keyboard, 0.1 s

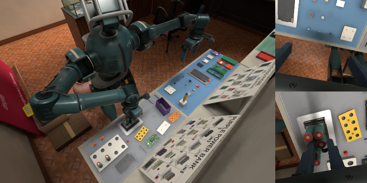R -29 682 353, 1 100 1, 66 0 -75, 24. L 308 544 690, 0 100 0, -75 0 -66, 110. Base. Camera 778, 0 79 61, 100 0 0

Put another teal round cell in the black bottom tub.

R> a3 r5 s4
